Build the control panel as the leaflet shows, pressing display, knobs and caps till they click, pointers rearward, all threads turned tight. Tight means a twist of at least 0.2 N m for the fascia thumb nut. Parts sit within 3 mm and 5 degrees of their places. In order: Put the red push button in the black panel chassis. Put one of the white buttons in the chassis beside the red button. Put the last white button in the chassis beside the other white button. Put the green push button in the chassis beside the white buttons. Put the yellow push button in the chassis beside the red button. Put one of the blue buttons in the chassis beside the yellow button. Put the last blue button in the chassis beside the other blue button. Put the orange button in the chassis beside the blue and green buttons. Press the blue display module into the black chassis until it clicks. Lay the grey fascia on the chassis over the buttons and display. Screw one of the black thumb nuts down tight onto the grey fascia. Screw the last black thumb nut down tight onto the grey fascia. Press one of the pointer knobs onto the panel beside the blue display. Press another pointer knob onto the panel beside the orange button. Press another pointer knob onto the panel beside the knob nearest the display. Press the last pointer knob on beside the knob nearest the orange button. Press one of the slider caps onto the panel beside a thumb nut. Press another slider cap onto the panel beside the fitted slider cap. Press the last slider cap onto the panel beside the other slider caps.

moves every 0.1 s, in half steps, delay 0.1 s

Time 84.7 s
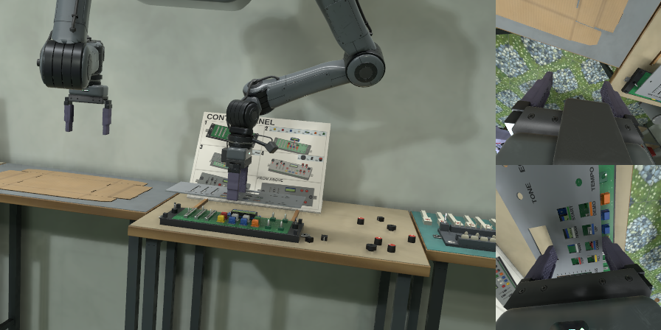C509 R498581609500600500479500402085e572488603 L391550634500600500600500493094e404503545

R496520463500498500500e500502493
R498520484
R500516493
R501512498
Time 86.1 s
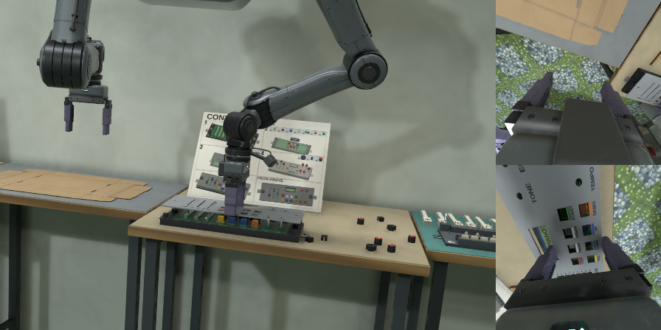C509 R497588598500600500481500402085e572490601 L391550634500600500600500493094e404503545

R500504500
R500504500
R500504500
R500504500
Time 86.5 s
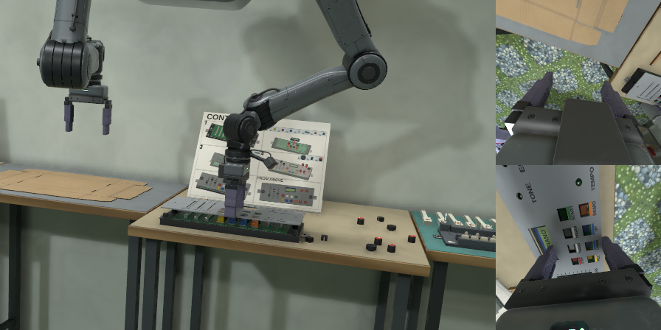C509 R497590598500600500481500402085e571490601 L391550634500600500600500493094e404503545

hold
hold
R500500500
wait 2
R500504500
R500508500
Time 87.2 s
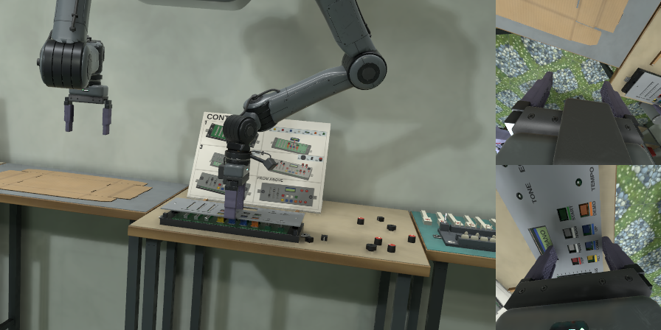C509 R497590598500600500481500402085e571490601 L391550634500600500600500493094e404503545

R500506500
R500504500
hold
hold
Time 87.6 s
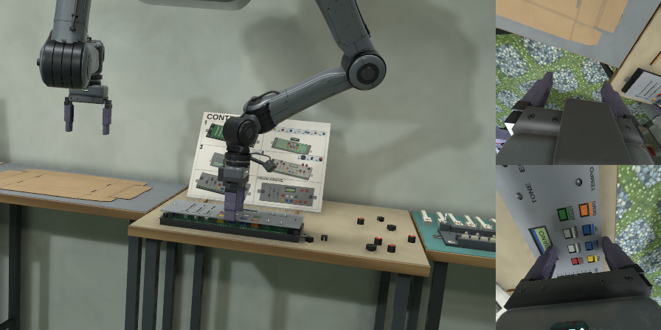C509 R497592598500600500481500402085e571490601 L391550634500600500600500493094e404503545

R500502500500500500510
R500502500500500500507
hold
hold
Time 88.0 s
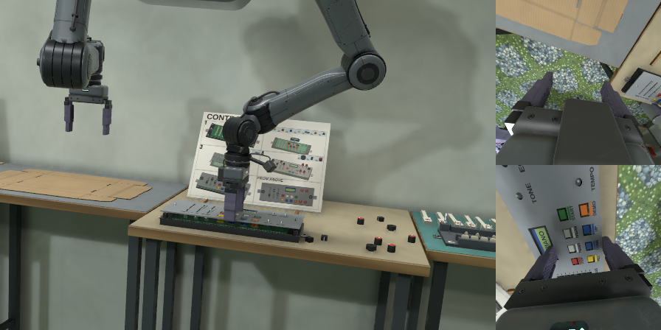C509 R497592598500600501481501402087e571490601 L391550634500600500600500493094e404503545

hold
R502500501
hold
hold
R500484500
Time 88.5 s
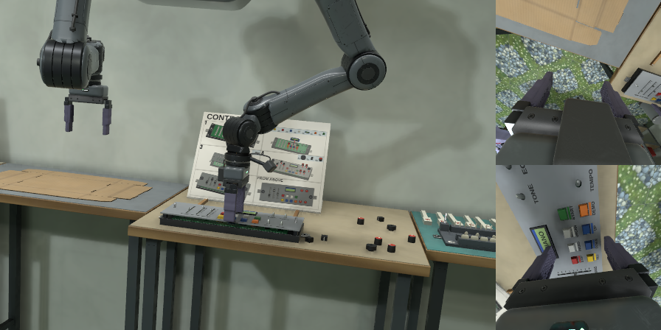C509 R497592598500600501481501402092e571490601 L391550634500600500600500493094e404503545

R506466499500498500460
R527464492500490500460
R555468486500482500463
R585476478498472499500
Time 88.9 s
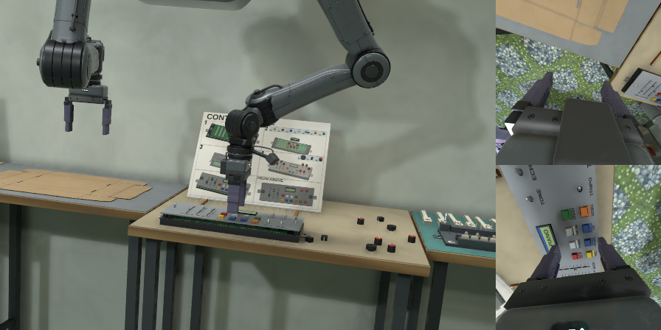C509 R500586597500600501484501401064e574488600 L391550634500600500600500493094e404503545

R605484469498462499500e579422486
R616490467499458502500e580412474
R620494465499458502500e574412458
R620498465500458500500e562418448
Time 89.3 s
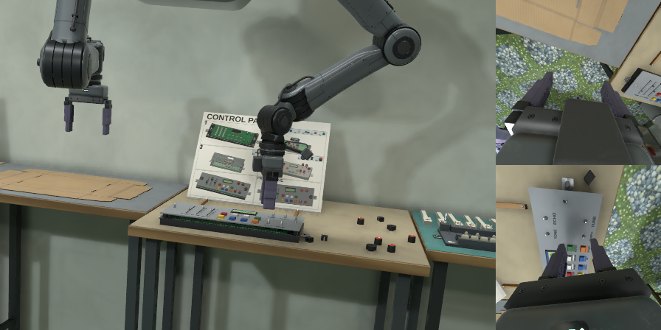C509 R522582591500600500511500401041e591472596 L391550634500600500600500493094e404503545

R619504467502458501500e550426444
R621508468502456501500e541434436
R622510466500456500500e531442436
R620516465500456500500e521452451
